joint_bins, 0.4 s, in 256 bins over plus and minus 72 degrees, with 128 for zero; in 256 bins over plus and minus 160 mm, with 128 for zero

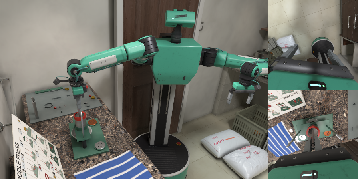R joints 117 -3 108 88 62 77 -4, 532 -597 226, 0 0 -100, -96 -29 0, 11. L joints 84 68 -72 126 96 -101 58, 448 318 188, 0 0 -100, 0 -100 0, 110. Torso joints 684. Base. Camera 1448 -392 814, -88 7 -47, 7 100 3

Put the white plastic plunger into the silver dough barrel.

126 128 129 129 130 126 127 0 128 128 128 128 128 128 128 255 128 128 128 128
